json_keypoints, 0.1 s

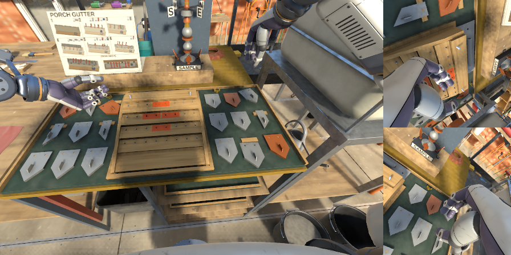R 571 -227 341, 0 0 -100, 100 0 0, 26, tips 15 26 125, 24 67 125, 6 67 125, -10 40 66, -21 39 60. L 576 248 274, 50 -86 -1, -24 -16 96, 26, tips 15 -26 124, 24 -68 125, 7 -68 125, -10 -40 66, -21 -39 59. Base. Camera 127 -6 558, 65 -5 -76, -8 -100 0
{"right": {"points": [570.9, -227.5, 461.1, 547.9, -227.4, 341.1, 593.7, -227.4, 341.1], "thumb": [15.2, 26.1, 124.5], "index": [23.7, 67.0, 125.3], "middle": [6.0, 66.7, 125.4], "ring": [-9.7, 40.3, 66.3], "little": [-21.5, 38.9, 60.0]}, "left": {"points": [515.8, 351.9, 275.7, 570.5, 244.5, 296.1, 581.8, 251.8, 251.9], "thumb": [15.0, -26.4, 124.2], "index": [23.6, -67.6, 125.3], "middle": [6.8, -67.7, 125.4], "ring": [-9.6, -40.5, 66.1], "little": [-20.9, -39.4, 59.2]}, "base": [0.0, 0.0, 0.000]}

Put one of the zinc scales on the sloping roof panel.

{"right": {"points": [570.9, -227.5, 460.8, 547.9, -227.4, 340.8, 593.8, -227.5, 340.8], "thumb": [15.1, 25.9, 124.5], "index": [23.9, 66.7, 125.5], "middle": [6.0, 66.9, 125.5], "ring": [-9.7, 40.4, 66.5], "little": [-20.4, 38.9, 59.6]}, "left": {"points": [500.6, 404.2, 252.6, 549.5, 295.9, 224.0, 559.2, 320.1, 186.1], "thumb": [15.2, -26.6, 124.6], "index": [23.2, -67.5, 125.4], "middle": [6.8, -67.8, 125.5], "ring": [-9.6, -40.4, 66.0], "little": [-21.5, -39.6, 59.0]}}
